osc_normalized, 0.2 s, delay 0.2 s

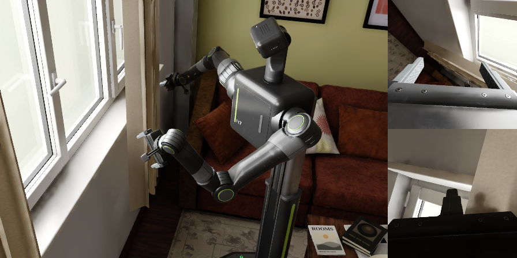R 57 -935 1072, 32 -81 -49, 79 51 -34, 0. L 551 -77 1296, 10 -77 -63, 18 -61 77, 110. Camera 1091 1109 2224, -44 -72 -54, -86 51 4

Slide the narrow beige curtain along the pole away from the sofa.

[0.107, 0.115, -0.003, 0.035, -0.029, 0.043, 0.99, -0.006, 0.004, 0.002, 0.000, 0.000, 0.000, -1.00]
